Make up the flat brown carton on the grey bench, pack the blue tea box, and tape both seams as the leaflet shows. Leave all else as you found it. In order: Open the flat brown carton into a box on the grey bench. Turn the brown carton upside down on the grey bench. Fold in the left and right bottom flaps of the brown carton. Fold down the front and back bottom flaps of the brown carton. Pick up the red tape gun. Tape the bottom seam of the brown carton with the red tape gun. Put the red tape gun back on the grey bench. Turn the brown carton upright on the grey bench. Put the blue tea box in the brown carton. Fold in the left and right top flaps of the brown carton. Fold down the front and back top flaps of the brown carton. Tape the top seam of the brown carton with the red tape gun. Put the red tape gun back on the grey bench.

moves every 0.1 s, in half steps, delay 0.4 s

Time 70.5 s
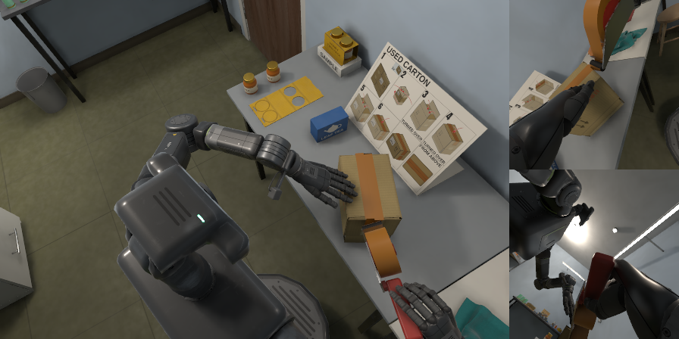C559 R548715287443515581479402503016t517530624i523561626m505561626r488557620l472556609e519736212 L510735361502600501402501521029t555396574i526358599m504346602r482355597l460377585e418703403

R501500513506498500500t498527490m500492497r500499500 Li501497496
R501502518507498502500 Li501497495
R500504520507500502500 Li500497495
R500502520507500502500 Li500498497
Rt494528489i497478490m500495497r500499500
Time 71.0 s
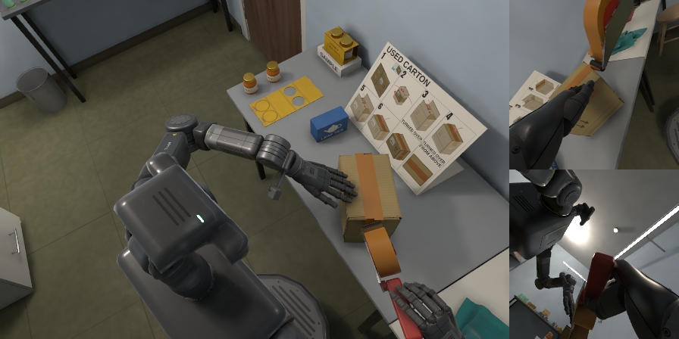C559 R548715288442515580478402502016t517530624i523561626m505561626r488557620l472556609e520737212 L510735361502600501402501521029t555396574i527358599m504347602r482355597l460377585e418703403

hold
Rt491529489i497479491m500498499 Li500498497
hold
Rt490529489r500499500 Li500499498
R501506507 Li500498497m502515515
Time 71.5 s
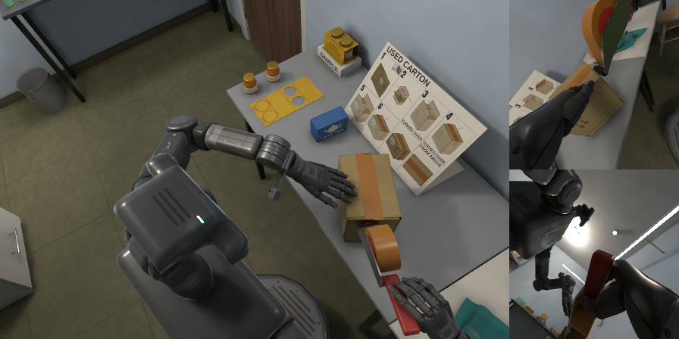C559 R548715291442512580479402500015t522529624i523561626m505558625r488556620l472556609e520738215 L510735361502600501402501521029t555396574i527358599m504347602r482355597l460377585e418703403

R500514508 Li500498497
R500522508t489528489r500499500 Li500498496
R500524508 Lm503514513
R500518506 Li500500499
Rt487529489r500499500
